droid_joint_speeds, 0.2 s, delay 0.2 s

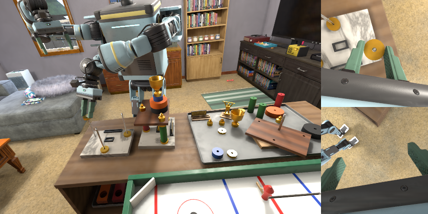R joints 110 66 -67 123 110 -98 -1, 361 -266 1200, 13 22 -97, 88 -47 1, 110. L joints 100 3 -106 79 62 -62 -108, 552 -63 949, 47 -13 -87, -27 -96 0, 35. Torso joints 498. Base. Camera 1020 423 1301, -82 -25 -52, -23 97 -10

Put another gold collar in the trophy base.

[0.00, 0.00, 0.00, 0.01, 0.00, 0.00, 0.00, 0.00, -0.30, -0.08, -0.13, -0.24, -0.24, 0.20, 0.05, 0.71, 0.000, 0.000, 0.000, 0.00]
